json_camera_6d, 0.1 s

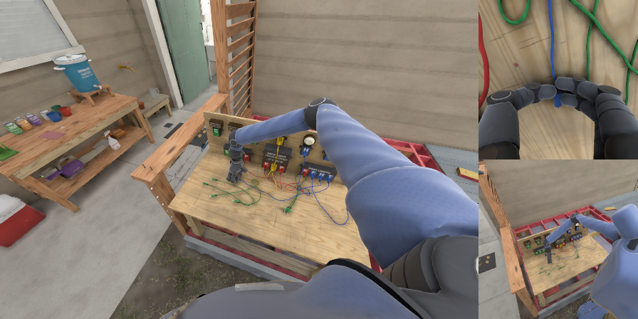R -19 137 1125, -1 70 72, -64 55 -54, 1, tips 0 -15 157, 15 4 159, -15 14 160. Camera 910, 0 -69 -72
{"arm": {"position": [-0.019, 0.137, 1.125], "rotation": [0.766, 0.464, -0.445, -0.643, 0.545, -0.538], "gripper": 0.001, "thumb": [0.000, -0.015, 0.157], "index": [0.015, 0.004, 0.159], "middle": [-0.015, 0.014, 0.160]}}

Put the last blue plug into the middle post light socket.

{"arm": {"position": [-0.018, 0.129, 1.098], "rotation": [0.749, 0.482, -0.454, -0.663, 0.537, -0.522], "gripper": 0.000, "thumb": [0.000, -0.008, 0.154], "index": [0.015, -0.002, 0.156], "middle": [-0.015, 0.005, 0.157]}}
